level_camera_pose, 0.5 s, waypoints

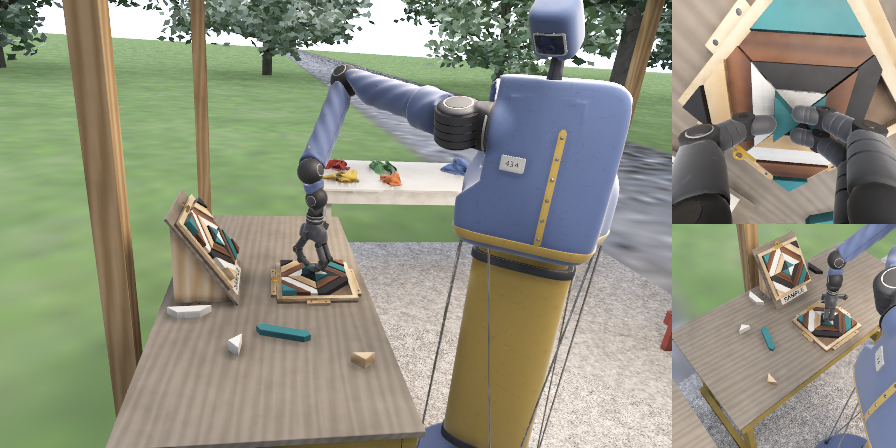R -45 759 1551, -3 100 2, 80 4 -60, 16, tips 0 -21 159, 15 18 161, -15 18 160. Base. Camera 1659, 2 35 94, 100 -6 0
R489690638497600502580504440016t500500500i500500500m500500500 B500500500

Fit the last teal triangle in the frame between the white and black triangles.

R489693638497600502580504439002t500508496i500493497m500492496
